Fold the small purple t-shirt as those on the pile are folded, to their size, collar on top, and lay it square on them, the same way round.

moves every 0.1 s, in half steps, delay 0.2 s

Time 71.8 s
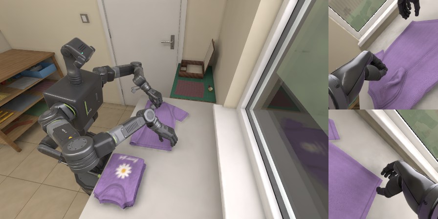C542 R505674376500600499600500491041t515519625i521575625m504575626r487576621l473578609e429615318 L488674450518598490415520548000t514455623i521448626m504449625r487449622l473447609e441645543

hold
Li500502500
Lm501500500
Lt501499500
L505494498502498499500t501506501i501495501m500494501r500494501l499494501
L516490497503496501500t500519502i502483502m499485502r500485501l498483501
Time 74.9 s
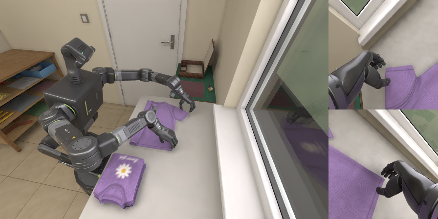C542 R506678376500600500598500482041t515519625i521575625m504575626r487576621l473578609e431617319 L540677446501600501405500531044t515483624i521424625m504423625r487423622l472422609e464644511

L458480510e491492528
Re501496502 L448478512e485490535
L442478512500502500500
L438480514
L437484515501502502500
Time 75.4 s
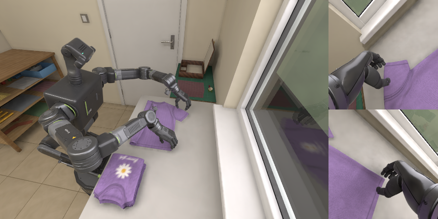C542 R506678376500600500598500482041t515519625i521575625m504575626r487576621l473578609e431616319 L530673448501600500405501531044t515483624i521424625m504423625r487423622l472422609e460642520

L438486514499504503500
L438490514
L438494514501504502500
L436496513
L434498514500504500500e476494535
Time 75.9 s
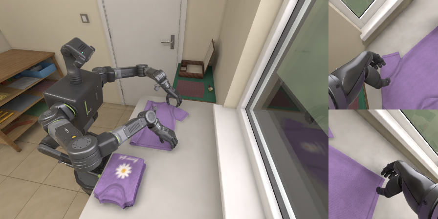C542 R506678376500600500598500482041t515519625i521575625m504575626r487576621l473578609e431616319 L513670452500600499406501533044t515483624i521424625m504423625r487423622l472422609e454642530

L434498514500504500500
L434498514500506500500
L437496515501506502500
L440498513501506502500
L444500512
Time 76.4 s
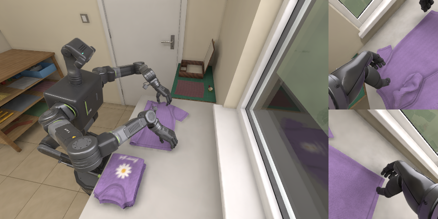C542 R506678376500600500598500482041t515519625i521575625m504575626r487576621l473578609e431616319 L496670456501600500407501538044t515483624i521424625m504423625r487423622l472422609e447641539

L450510511500504500500
L461518511500504500500
L472520506501504502500
L482518504
L490510502
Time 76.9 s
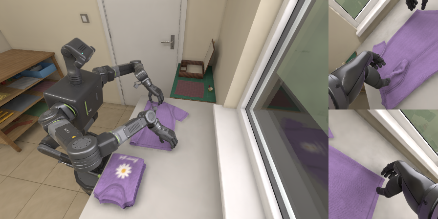C542 R506678376500600500598500482041t515519625i521575625m504575626r487576621l473578609e431616319 L484672459501600500409501541044t515483624i521424625m504423625r487423622l472422609e441641544

hold
hold
hold
L499502498
L499506498
L500512500
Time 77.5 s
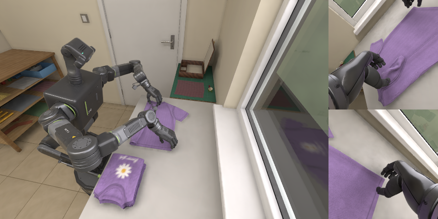C542 R506678376500600500598500482041t515519625i521575625m504575626r487576621l473578609e431616319 L482675459500600500409500542044t515483624i521424625m504423625r487423622l472422609e439642545

L502516499
L502520499
L500522500500502500500
L500520500
L503518501
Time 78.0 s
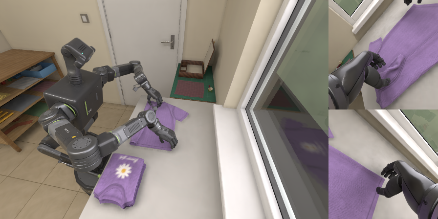C542 R506678376500600500598500482041t515519625i521575625m504575626r487576621l473578609e431616319 L483680459500600500409500542044t515483624i521424625m504423625r487423622l472422609e439644545

L502514499
L500508500
hold
hold
hold
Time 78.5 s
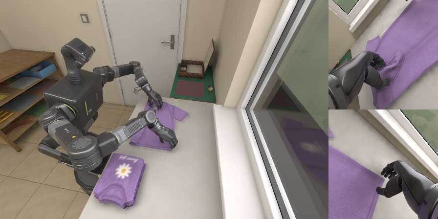C542 R506678376500600500598500482041t515519625i521575625m504575626r487576621l473578609e431616319 L483684460500600500409500542044t515483624i521424625m504423625r487423622l472422609e438646545

Lt500495500i500504500m500505500r500505500l500506500
hold
Li500504500m500505500r500505500l500506500
Lt500496500i500504500m500505500r500505500l500506500
Lm500505500r500505500l500505500
Lt500496500i500504500m500505500r500505500l500505500
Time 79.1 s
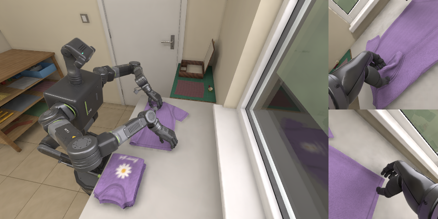C542 R506678376500600500598500482041t515519625i521575625m504575626r487576621l473578609e431616319 L483684460500600500409500542034t515478624i521429625m504429625r487429622l472429609e438646545

Lt500496500i500504500m500505500r500505500l500505500
Lt500496500m500505500r500505500l500505500
Lt500496500i500504500m500505500r500505500l500505500
Lt500496500i500504500m500505500r500506500l501505500
Lt500495500m500505500r500506500l501505500
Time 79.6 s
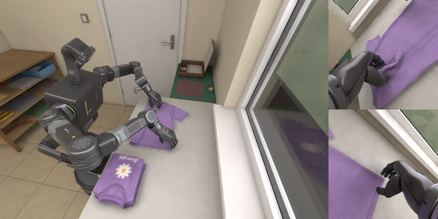C542 R506678376500600500598500482041t515519625i521575625m504575626r487576621l473578609e431616319 L483684460500600500409500542022t515473624i521434625m504437625r487437622l472437609e438645545

Lt500495500i500504500m500505500r500506500l500505500
Lt500495500i500504500m500505500r500506500l500505500
Lt500495500i500504500m500505500r500506500l500505500
Lt500495500i500504500m500505500r500506500l500505500
Lt500495500i500504500m500505500r500506500l500505500
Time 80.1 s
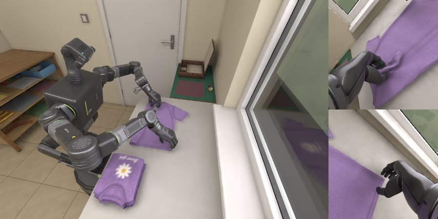C542 R506678376500600500598500482041t515519625i521575625m504575626r487576621l473578609e431616319 L483684460500600500409500542008t515466625i521440625m504445625r487447622l472445609e438645545

Lt500494500i500505500m500505500l500505500
Lt500494500i500505500m500506500
Lt500493499i500505500
Lt500492499i500506500
Lt500495499i500507499
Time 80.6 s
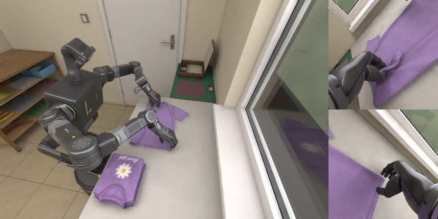C542 R506678376500600500598500482041t515519625i521575625m504575626r487576621l473578609e431616319 L483684460500600500409500542001t515463626i521445626m504450627r487453622l472451609e438645545

Li499508498
Lt502477491i498512495m501508495
Lt504460481i497519491m501512493
Lt507450469i497526486m502516490
Lt507451470
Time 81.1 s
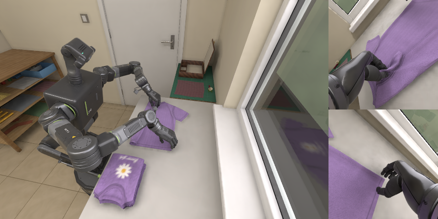C542 R506678376500600500598500482041t515519625i521575625m504575626r487576621l473578609e431616319 L483684460500600500409500542000t515462626i522447626m505450627r487453622l472452609e438645545

hold
hold
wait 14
L497494499498500496500
L497490499498502495500
L496486500496502491500
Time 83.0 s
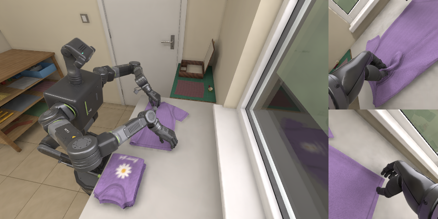C542 R506678376500600500598500482041t515519625i521575625m504575626r487576621l473578609e431616319 L483684460500600500409500542000t515460625i522447626m503450627r487453622l472452609e438645546

L495482502495504489500
L495480502494504487500
L496478500494504485500
L496478500491504484500
L496478502491506484500
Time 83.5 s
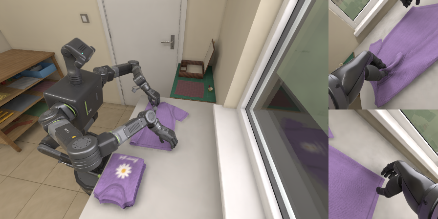C542 R506678376500600500598500482041t515519625i521575625m504575626r487576621l473578609e431616319 L483680460509599495411511545000t515460625i522447626m503450627r487453622l472452609e433644549

L496480502491506484500
L496480500491506484500
L496482500492506486500
L496482502492506486500
L496482502492506486500
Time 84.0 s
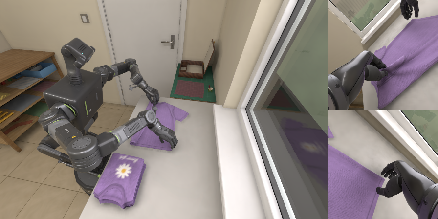C542 R506678376500600500598500482041t515519625i521575625m504575626r487576621l473578609e431616319 L483675460523596487416527548000t515460625i522447626m503450627r487453622l472452609e426642554

L496482500492506486500
L497486499492506486500
L498488501493506488500
L498492501494504492500
L497492499496502495500
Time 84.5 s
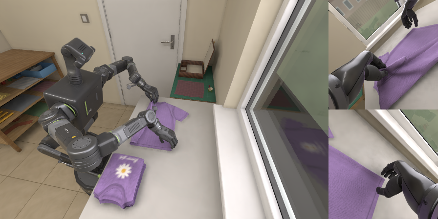C542 R506678376500600500598500482041t515519625i521575625m504575626r487576621l473578609e431616319 L483671460534591478423540550000t515460625i522447626m503450627r487453622l472452609e420639557

hold
L497498499499500498500
L498498501
hold
hold
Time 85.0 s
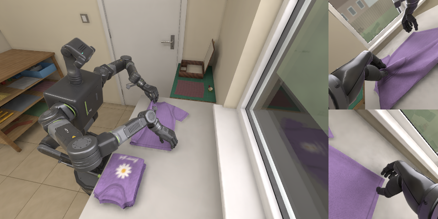C542 R506678376500600500598500482041t515519625i521575625m504575626r487576621l473578609e431616319 L483670460537590475425544550000t515460625i522447626m503450627r487453622l472452609e418639558

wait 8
L501498497
L504500494498500496500
L508502492498502495500
L508504494498502495500
L508506494496500495500
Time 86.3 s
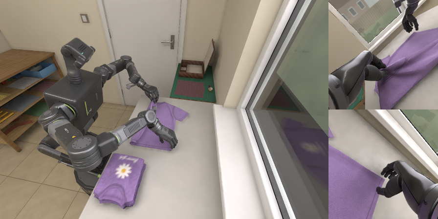C542 R506678376500600500598500482041t515519625i521575625m504575626r487576621l473578609e431616319 L484670459538589475426546550000t515460625i522447626m503450627r487453622l472452609e419639557

L508510492496500495500
L506510493
L505510496
L501510497
L497514499
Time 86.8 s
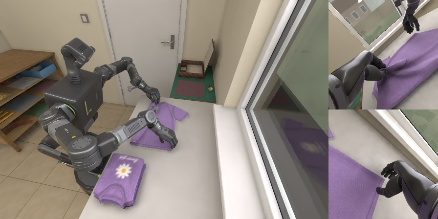C542 R506678376500600500598500482041t515519625i521575625m504575626r487576621l473578609e431616319 L487673458541587472428549549000t515460625i522447626m503450627r487453622l472452609e420642557

L496514502503500503500e504496498
L495514502504500505500
L495510502504500505500
L490512502505500507500
L488508503506500508500
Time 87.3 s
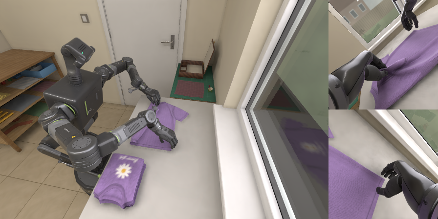C542 R506678376500600500598500482041t515519625i521575625m504575626r487576621l473578609e431616319 L486677458539588474427547550000t515460625i522447626m503450627r487453622l472452609e420642556

L487506506507500510500
L488506507507500510500
L485506506507500512500
L485504506509500511500
L485502506509500509500
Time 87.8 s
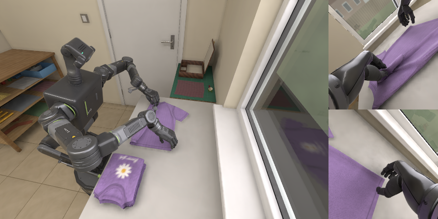C542 R506678376500600500598500482041t515519625i521575625m504575626r487576621l473578609e431616319 L483680460531593479423538552000t515460625i522447626m503450627r487453622l472452609e420641557

L485504506507500510500
L487504506507500510500
L489502505507500510500
L489502505507500510500
L490500502505500507500
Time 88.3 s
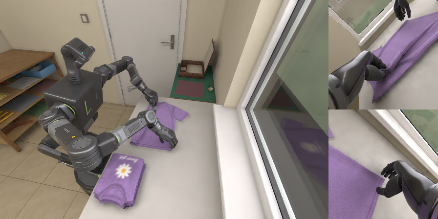C542 R506678376500600500598500482041t515519625i521575625m504575626r487576621l473578609e431616319 L480682462522596485420526554000t515460625i522447626m503450627r487453622l472452609e421640556

L492498501503500503500
hold
hold
hold
L500498500501500502500
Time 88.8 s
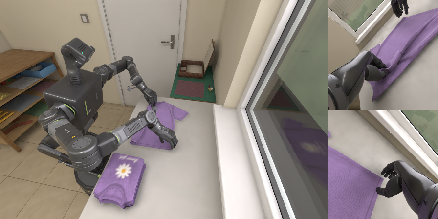C542 R506678376500600500598500482041t515519625i521575625m504575626r487576621l473578609e431616319 L478682463518598488419521555000t515460625i522447626m503450627r487453622l472452609e421640556

hold
L497498499
hold
hold
L497494499
L496490500503500501500
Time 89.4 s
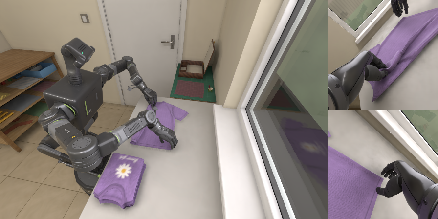C542 R506678376500600500598500482041t515519625i521575625m504575626r487576621l473578609e431616319 L478682463517598488419520555000t515460625i522447626m503450627r487453622l472452609e422640556

L491486500504500505500
L488482499505500507500
L487478499505500507500
L486476502506498508500
L486476502506498508500
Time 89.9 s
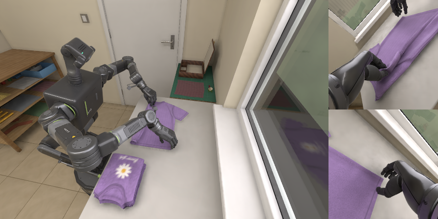C542 R506678376500600500598500482041t515519625i521575625m504575626r487576621l473578609e431616319 L476679463513599492418515555000t515460625i522447626m503450627r487453622l472452609e423639556

L483478501507500510500
L482480499507500510500
L480482500507500510500
L478484501507500510500
L478482501509500511500
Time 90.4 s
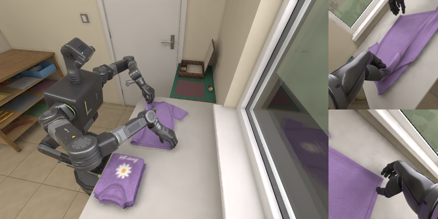C542 R506678376500600500598500482041t515519625i521575625m504575626r487576621l473578609e431616319 L471674464504600497417505555000t515460625i522447626m503450627r487453622l472452609e426638554

L478482499509500511500
L476486500507500512500
L476488500507502510500
L476488500507502510500
L474490501506500508500
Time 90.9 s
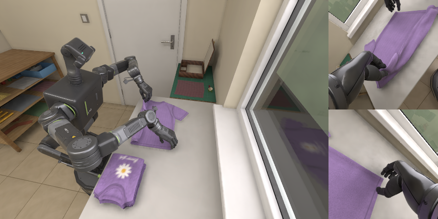C542 R506678376500600500598500482041t515519625i521575625m504575626r487576621l473578609e431616319 L465670465494600504417492556000t515460625i522447626m503450627r487453622l472452609e431637552

L474494501506500508500
L478494499506500508500
L479494498505500507500
L484496498504500505500
L488498499
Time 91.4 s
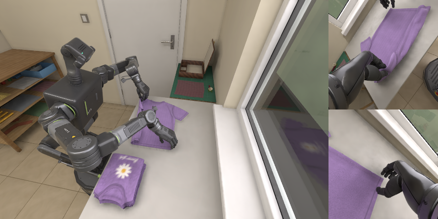C542 R506678376500600500598500482041t515519625i521575625m504575626r487576621l473578609e431616319 L459669465486599509418484555000t515460625i522447626m503450627r487453622l472452609e434636550

L493498499
hold
hold
hold
hold
hold
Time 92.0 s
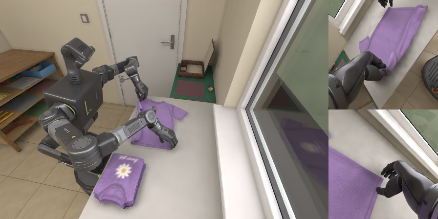C542 R506678376500600500598500482041t515519625i521575625m504575626r487576621l473578609e431616319 L458669465485598510418482555000t515460625i522447626m503450627r487453622l472452609e434636550

hold
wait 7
L502498499499500498500
L505498498498502496500
L510498498495504493500
L512498497493506490500
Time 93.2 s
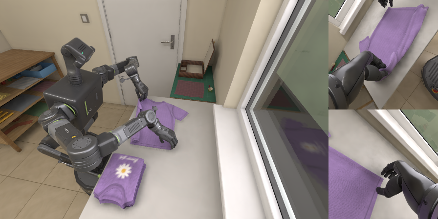C542 R506678376500600500598500482041t515519625i521575625m504575626r487576621l473578609e431616319 L458669465486599510418483555000t515460625i522447626m503450627r487453622l472452609e434636550

L514498498491506489500
L518498496490508487500
L518500496490508487500
L517500495490508487500
L516502497488506488500
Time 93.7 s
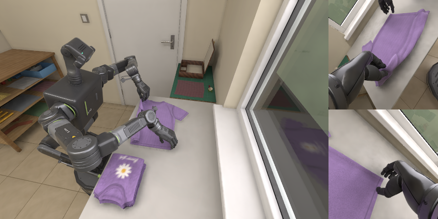C542 R506678376500600500598500482041t515519625i521575625m504575626r487576621l473578609e431616319 L463669464496600503421495561000t515460625i522447626m503450627r487453622l472452609e428636553

L516500497487506486500
L514502498489506485500
L512502497490506487500
L511504495488508488500
L512506497487508486500
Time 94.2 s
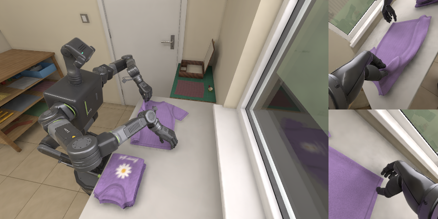C542 R506678376500600500598500482041t515519625i521575625m504575626r487576621l473578609e431616319 L468670463508599493425511565000t515459625i522447626m503450627r487453622l472452609e421636557

L512506497487506486500
L512506497488504488500
L514508496488504488500
L515510495485504487500
L515512495485502487500
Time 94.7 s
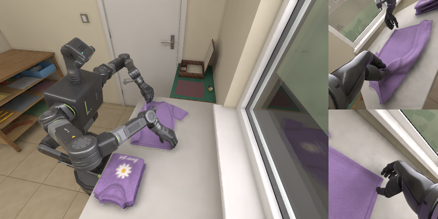C542 R506678376500600500598500482041t515519625i521575625m504575626r487576621l473578609e431616319 L473672462519596482431526567000t515459625i522447626m503450627r487453622l472452609e414635559

L515514495487502486500
L512518497489502490500
L505518498
L500518500501500502500
L496518500506500504500
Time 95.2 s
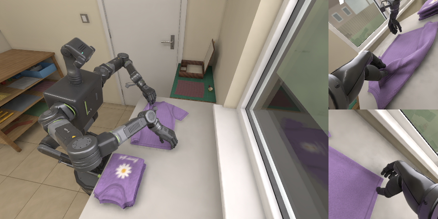C542 R506678376500600500598500482041t515519625i521575625m504575626r487576621l473578609e431616319 L477676461528591470436541565000t515459625i522447626m503450627r487453622l472452609e412635560

L492516501510498507500
L490512502511498510500
L489506505511498510500
L487502506511496510500
L488500503510496509500
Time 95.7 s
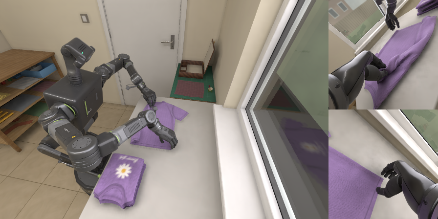C542 R506678376500600500598500482041t515519625i521575625m504575626r487576621l473578609e431616319 L476681462523595477433532567000t515459625i522447626m503450627r487453622l472452609e414636559

L492498501507498506500
L494498501
L496498500501500502500
hold
hold
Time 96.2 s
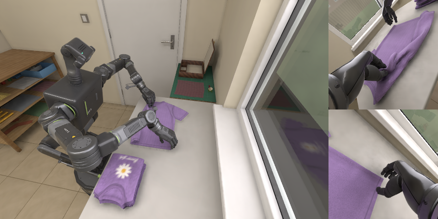C542 R506678376500600500598500482041t515519625i521575625m504575626r487576621l473578609e431616319 L474682463518597483430525567000t515459625i522447626m503450627r487453622l472452609e415637559

R499500498
L499500498e504494498
R497502499e497492503 Le503488497
R497500499e497484508 Le501484497
Re496482511 L497500499e500482496
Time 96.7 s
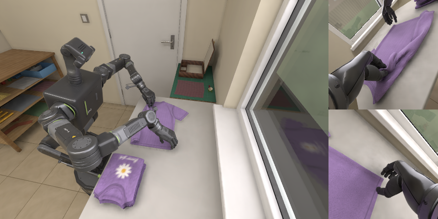C542 R506679376500600500598500482041t515519625i521575625m504575626r487576621l473578609e431616320 L474682463517597483430524567000t515459625i522447626m503450627r487453622l472452609e415635559

Re496482511 Le500478496
Re495478513 Le499476494
Re495478513 Le499476494
Re495478513 Le499476494
R497498499e496482511 L497498499e499478494
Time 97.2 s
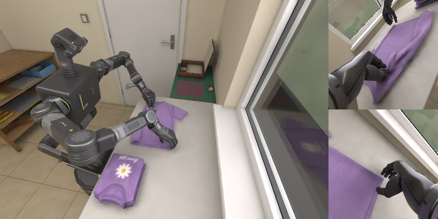C542 R506678376500600500598500482041t515519625i521575625m504575626r487576621l473578609e430610323 L474682463517597483430524567000t515459625i522447626m503450627r487453622l472452609e415629558

Re495484509 Le498480496
Re497488508 L497496499e498486496
R499496498 Le499490498
R499496498
hold
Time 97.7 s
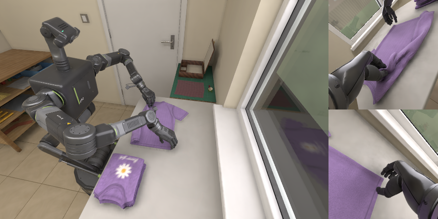C542 R506678376500600500598500482041t515519625i521575625m504575626r487576621l473578609e429606325 L474682463517597483430524567000t515459625i522447626m503450627r487453622l472452609e415625557

hold
hold
hold
L496494500503498501500
L495490502503496503500
L492486501504494505500
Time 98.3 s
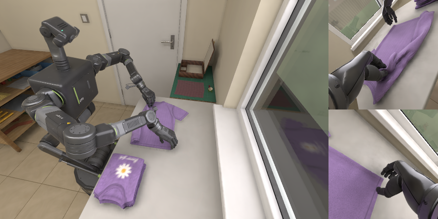C542 R506678376500600500598500482041t515519625i521575625m504575626r487576621l473578609e429606325 L474682463517597483430524567000t515459625i522447626m503450627r487453622l472452609e415624557

L490482502507494506500
L488478503508492508500
L486476504509490509500
L485478505509488511500
L483480505509488509500
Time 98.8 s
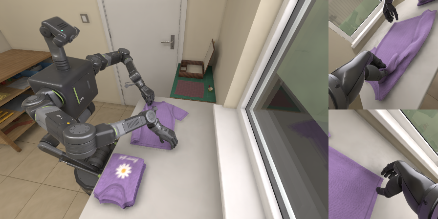C542 R506678376500600500598500482041t515519625i521575625m504575626r487576621l473578609e429606325 L471678464512599489425516564000t515459625i522447626m503450627r487453622l472452609e416623556

L481480506509490509500
L481480506509490511500
L479482507510488513500
L475482509510486513500
L473484508510486513500
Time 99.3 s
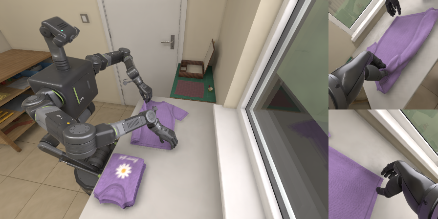C542 R506678376500600500598500482041t515519625i521575625m504575626r487576621l473578609e429606325 L467673466503600498417504556000t515459625i522447626m503450627r487453622l472452609e418622555

L475484507507486512500
L481488506506488508500
L485490505505490507500
L493494503502492504500
L503496501499492498500
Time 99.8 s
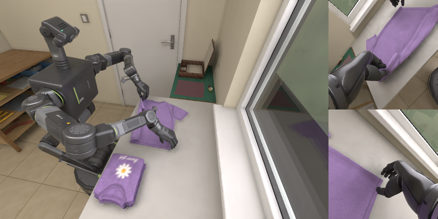C542 R506678376500600500598500482041t515519625i521575625m504575626r487576621l473578609e429606325 L460670469493600504411492545000t515459625i522447626m503450627r487453622l472452609e421622554

L513498499496494491500
L518498496494496485500
L523500497492496482500
L524500496491496480500
L521500497492496482500
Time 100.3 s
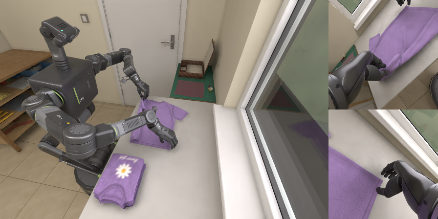C542 R506678376500600500598500482041t515519625i521575625m504575626r487576621l473578609e429606325 L464669469499600501408499540000t515459625i522447626m503450627r487453622l472452609e419622555

L516500497492498482500
L514502498492498482500
L514504498493498484500
L514504498495498483500
L514506496495498483500
